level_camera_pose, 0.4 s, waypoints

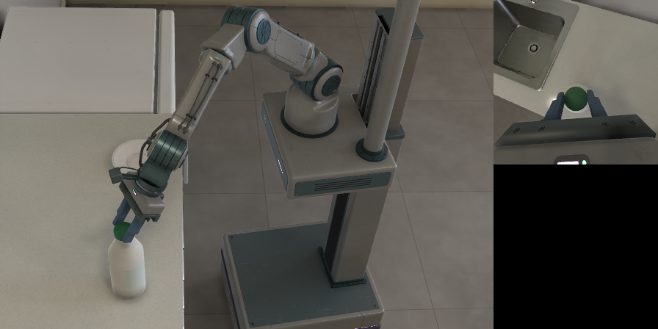R -194 1324 1064, -43 87 -24, -49 0 87, 43. Camera 1545, 4 72 69, 100 -6 0
R452831516457587476451500587043

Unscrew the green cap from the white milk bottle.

R451835516458588477451499587033
